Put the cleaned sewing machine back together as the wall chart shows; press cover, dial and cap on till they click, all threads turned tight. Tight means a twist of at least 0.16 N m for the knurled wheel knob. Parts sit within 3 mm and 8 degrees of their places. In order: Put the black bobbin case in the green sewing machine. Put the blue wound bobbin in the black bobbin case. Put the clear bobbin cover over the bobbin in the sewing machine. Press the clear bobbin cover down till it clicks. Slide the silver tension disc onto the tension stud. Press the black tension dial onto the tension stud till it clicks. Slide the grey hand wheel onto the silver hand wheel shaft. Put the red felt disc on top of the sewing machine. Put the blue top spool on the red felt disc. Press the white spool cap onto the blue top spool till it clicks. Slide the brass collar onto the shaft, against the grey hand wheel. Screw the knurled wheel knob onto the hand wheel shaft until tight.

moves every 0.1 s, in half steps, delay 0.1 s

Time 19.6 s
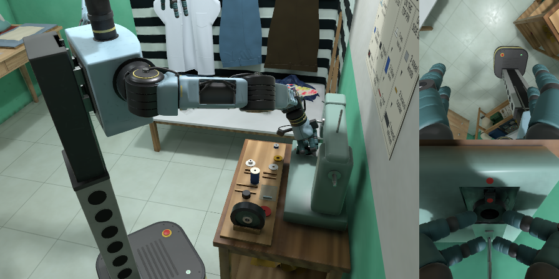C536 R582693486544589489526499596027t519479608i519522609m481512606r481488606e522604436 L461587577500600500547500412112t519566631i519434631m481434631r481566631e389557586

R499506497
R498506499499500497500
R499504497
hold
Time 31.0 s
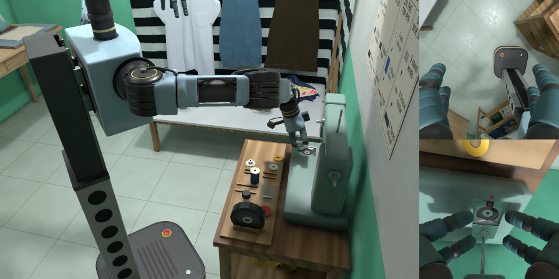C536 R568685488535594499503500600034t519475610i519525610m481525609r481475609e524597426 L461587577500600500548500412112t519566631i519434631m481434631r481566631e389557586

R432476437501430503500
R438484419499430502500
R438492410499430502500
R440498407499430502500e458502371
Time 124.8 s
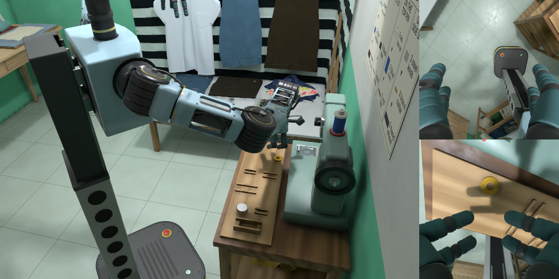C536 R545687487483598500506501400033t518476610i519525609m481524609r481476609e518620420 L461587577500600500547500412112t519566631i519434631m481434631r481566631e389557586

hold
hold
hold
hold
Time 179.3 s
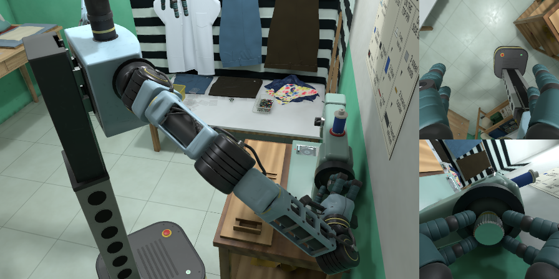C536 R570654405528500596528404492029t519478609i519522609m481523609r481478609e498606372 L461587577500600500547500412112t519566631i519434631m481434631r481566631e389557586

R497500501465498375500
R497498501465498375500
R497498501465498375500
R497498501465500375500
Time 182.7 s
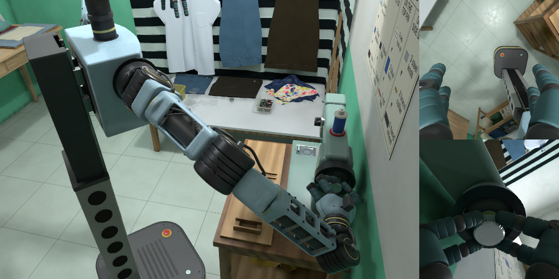C536 R570654405527500596427435521012t519486608i519514608m481514608r481486608e498606372 L461587577500600500548500412112t519566631i519434631m481434631r481566631e389557586

R496498500535500625500
R497498498535500625500
R497498498535502625500
R497498498535502625500
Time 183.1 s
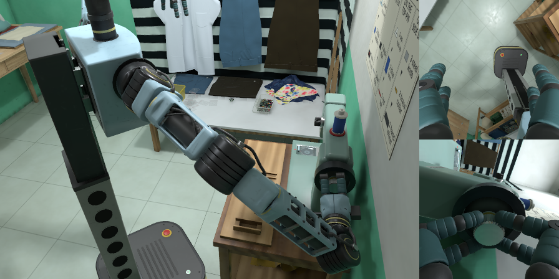C536 R570654405527500596484401505011t519486608i519514608m481513608r481486608e498606372 L461587577500600500548500412112t519566631i519434631m481434631r481566631e389557586

R497496498535502625500e508496502
R497498498536500624500
R497498498536500624500
R497498498535500625500
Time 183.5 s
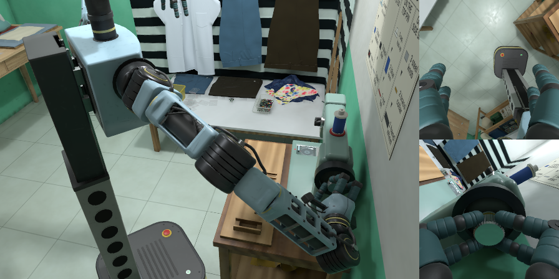C536 R570654405527500596563424482011t519486609i519514608m481513608r481486608e499606372 L461587577500600500547500412112t519566631i519434631m481434631r481566631e389557586

R497498498535500625500
R497498498535500625500
R497498498535500625500
R497498498532500619500
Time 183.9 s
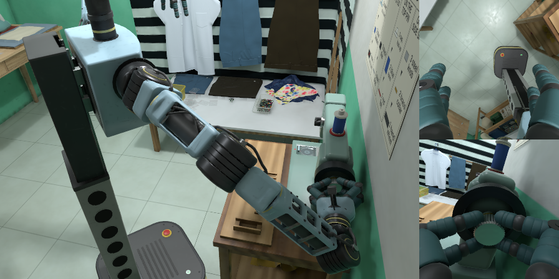C536 R570654405527500596595483473011t519487608i519514608m481514608r481486608e499606373 L461587577500600500547500412112t519566631i519434631m481434631r481566631e389557586

R497498498522500583500
R497498498512502544500
hold
hold
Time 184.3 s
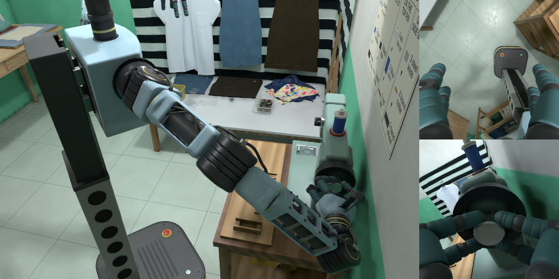C536 R570654405527500596588540475011t519487608i519514608m481514608r481486608e499605372 L461587577500600500547500412112t519566631i519434631m481434631r481566631e389557586

hold
R497498498499500497500i500495498m500496498r500505497
Rt500501499i500498499m500499499r500502499
Rt500499500i500501500m500501500r500499500
R497498498498500492500t500497500i500503500m500503500r500497500
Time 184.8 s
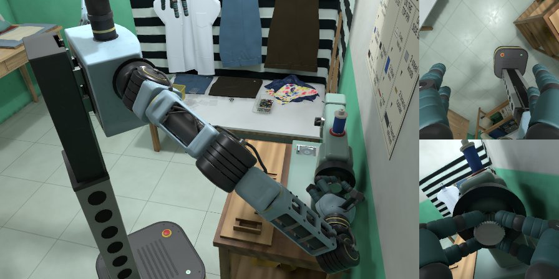C536 R570654405527500596588540475013t519486609i519515609m481515609r481486609e499605372 L461587577500600500547500412112t519566631i519434631m481434631r481566631e389557586

R498498499489500459500t500495500i500505500m500505500r500495500
R497498501478500421500t500492500i500508500m500508500r500492500
R497498501470500391500t500492500i500508500m500508500r500492500
R497498501467500383500t500496500i500504500m500504500r500496500
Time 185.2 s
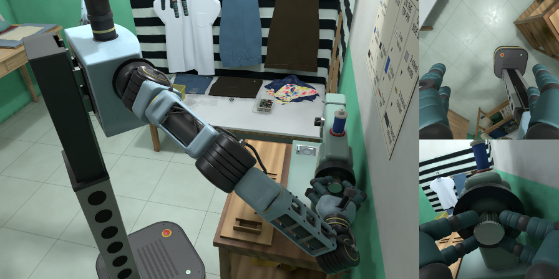C536 R570654405528500596595512473026t519479609i519521609m481521609r481480609e499605372 L461587577500600500547500412112t519566631i519434631m481434631r481566631e389557586

R497498501467498380500i500501500m500501500
R497498501466498382500t500501500i500499500
R497498501467500380500
R497496501467500380500
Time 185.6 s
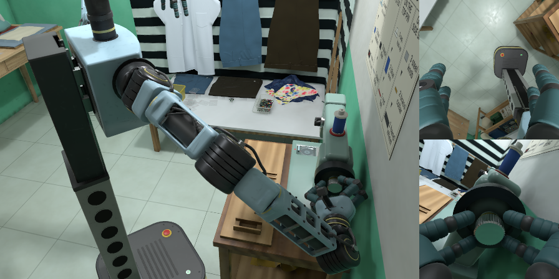C536 R570654405527500596572434480030t519477609i519523609m481523609r481477609e498606372 L461587577500600500547500412112t519566631i519434631m481434631r481566631e389557586

R497498501467500380500
R497498501467500380500
R497498501466500382500
R497498501469500388500e505498503
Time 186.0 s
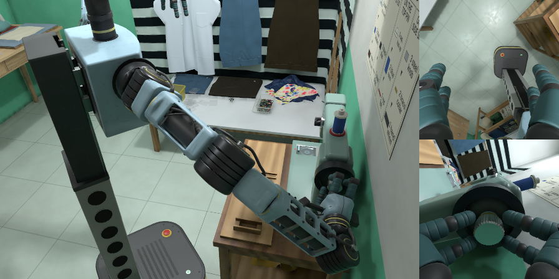C536 R570654405528500596509400497029t519477609i519523609m481523609r481477609e498606372 L461587577500600500547500412112t519566631i519434631m481434631r481566631e389557586

R497498501478500421500
hold
hold
R497498501499500497500
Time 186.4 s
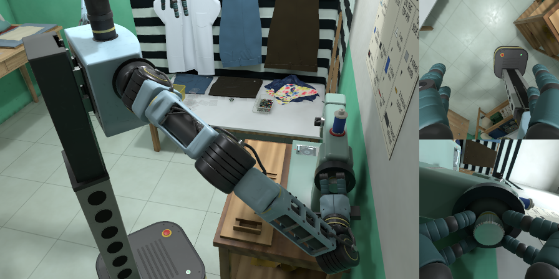C536 R570654405528500596475404507029t519477609i519523609m481523609r481477609e498606372 L461587577500600500547500412112t519566631i519434631m481434631r481566631e389557586

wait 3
Rt500505500i500495500m500495500r500505500
hold
R497498501499500502500t500505500i500495500m500495500r500505500
Rt500505500i500495500m500495500r500505500
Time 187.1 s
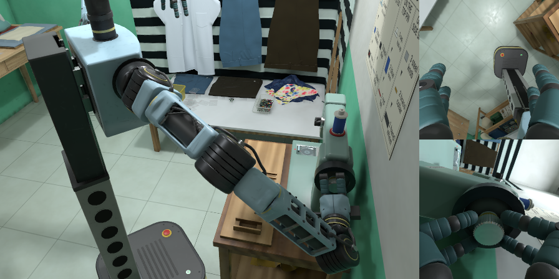C536 R570654405528500596474404507021t519482609i519519609m481519609r481481609e498606372 L461587577500600500547500412112t519566631i519434631m481434631r481566631e389557586

Rt500505500i500495500m500495500r500505500
Rt500503500i500495500m500495500r500502500
R497498501502500501500t500500499i500499499m500499499r500501499
R497498501502500505500t500502498i500497497m500497497r500504497
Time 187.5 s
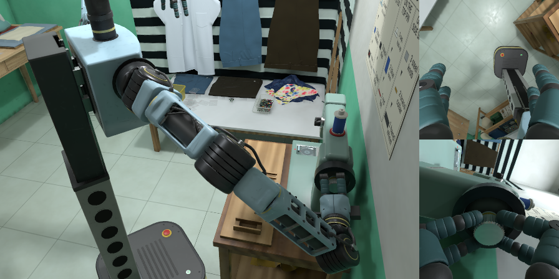C536 R570654405528500596475403508014t519485609i519515610m481515610r481483610e498605372 L461587577500600500547500412112t519566631i519434631m481434631r481566631e389557586

R497498501508500527500t500504497i500494495m500494495r500507495
R497498501513500553500r500508495
R498498499522500572500r500506496
R497498498523500577500r500505497
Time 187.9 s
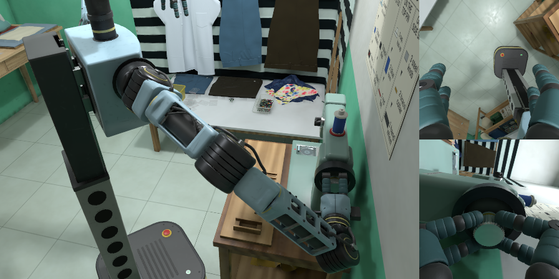C536 R570654405527501596495400502012t519486608i519514608m481514608r481485608e498605372 L461587577500600500548500412112t519566631i519434631m481434631r481566631e389557586

R497498498521500574500t500503498i500496498
R497498498519500568500i500496498
R497498496518500565500
R497498496518500561500
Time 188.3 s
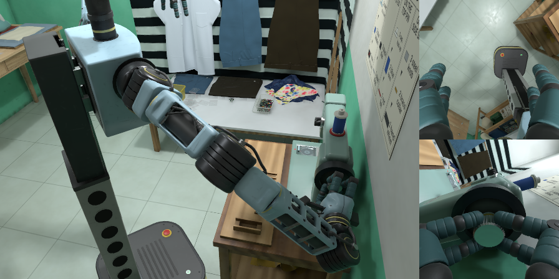C536 R570654406527500596537408490010t519487608i519512607m481514608r481487607e499606372 L461587577500600500548500412112t519566631i519434631m481434631r481566631e389557586

R497498496514500549500
R498498499498500495500
hold
hold
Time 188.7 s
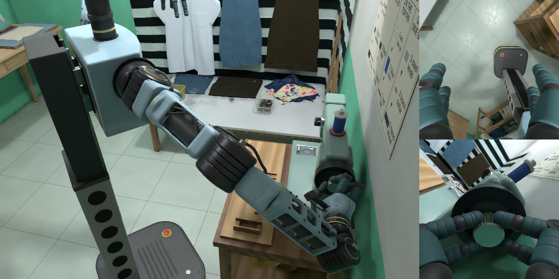C536 R570654406527500596556418484010t519486608i519512607m481514608r481487607e499606373 L461587577500600500548500412112t519566631i519434631m481434631r481566631e389557586

hold
hold
R497498498502500508500
R497498498505500519500t500504497i500494495m500494496r500507495
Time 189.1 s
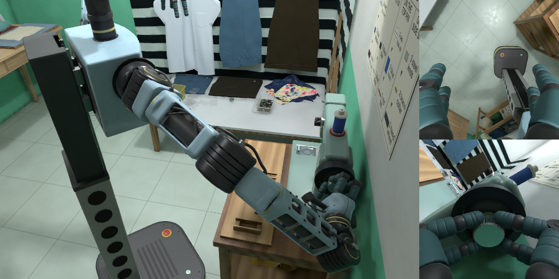C536 R570654406527500596549414486010t519487608i519513607m481513607r481486607e499606372 L461587577500600500547500412112t519566631i519434631m481434631r481566631e389557586

R497498498505500519500i500493495r500508495
hold
Rr500507496
R497498501500500500500
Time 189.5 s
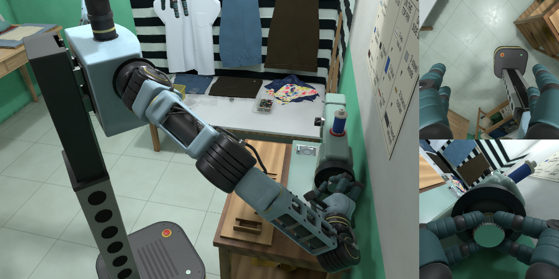C536 R570654406527500596555418485009t519487608i519512607m481513607r481487607e499606372 L461587577500600500547500412112t519566631i519434631m481434631r481566631e389557586

hold
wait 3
Ri500494496
Rt500502499i500497498m500497498r500503498
Rt500499500i500501500m500501500r500499500
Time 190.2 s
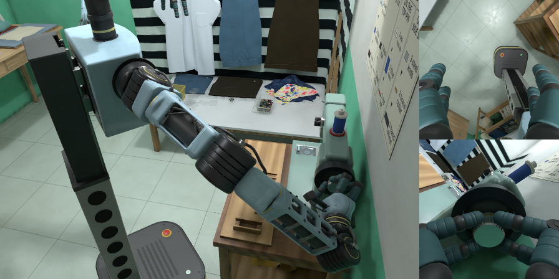C536 R570654406527500596555418485011t519486608i519513607m481514608r481486607e499606372 L461587577500600500547500412112t519566631i519434631m481434631r481566631e389557586

Rt500498500i500503500m500502500r500497500
Rt500496500i500505500m500504500r500495500
Rt500490501i500510501m500509501r500490501
R497498498t500489501i500511501m500511501r500489501
R493498484t500493501i500508501m500507501r500493501
R487498470t500498501i500503501r500498501
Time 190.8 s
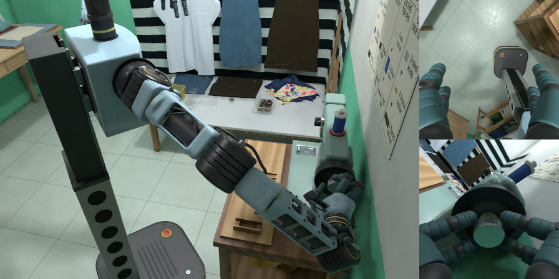C536 R570654405527500596555418485031t519476609i519523608m481523609r481476608e499606372 L461587577500600500547500412112t519566631i519434631m481434631r481566631e389557586

R477498451
R467498436
R453494425
R444492425
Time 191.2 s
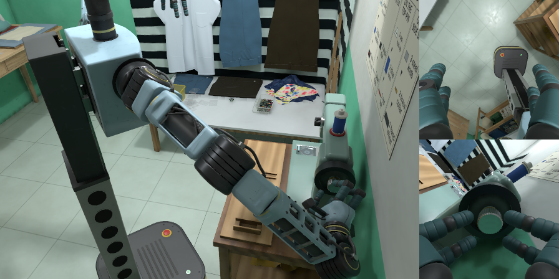C536 R567654398527500596556418485033t519475609i519524609m481524609r481476609e498607372 L461587577500600500547500412112t519566631i519434631m481434631r481566631e389557586

R446490437
R456492452
R472494473
hold
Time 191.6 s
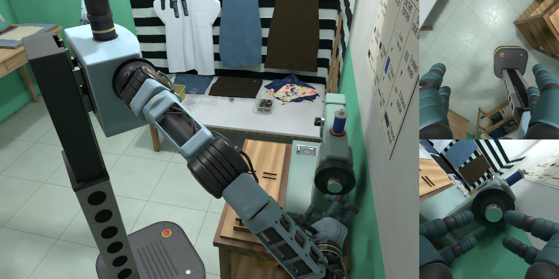C536 R558653386527500596555418484033t519475610i519524609m481524609r481476609e494605369 L461587577500600500547500412112t519566631i519434631m481434631r481566631e389557586

hold
hold
hold
hold
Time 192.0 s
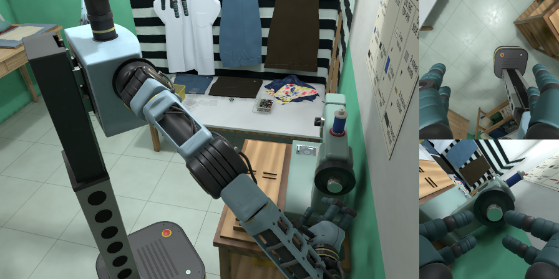C536 R557653385527500596555418484033t519475610i519524609m481524609r481476609e494605369 L461587577500600500547500412112t519566631i519434631m481434631r481566631e389557586

hold
hold
hold
hold
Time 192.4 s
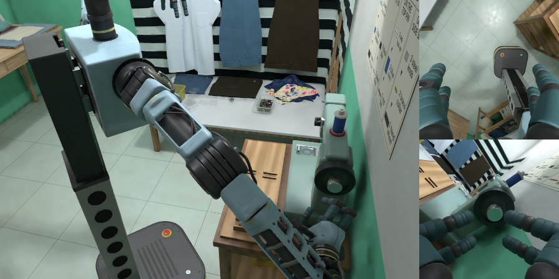C536 R557653385527500596555418484033t519475610i519524609m481524609r481476609e494606369 L461587577500600500547500412112t519566631i519434631m481434631r481566631e389557586

hold
hold
hold
hold
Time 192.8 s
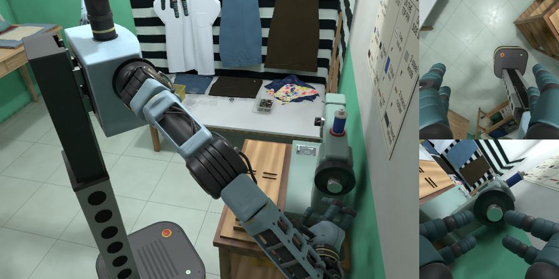C536 R557653385527500596555418484033t519475610i519524609m481524609r481476609e494606369 L461587577500600500547500412112t519566631i519434631m481434631r481566631e389557586

done
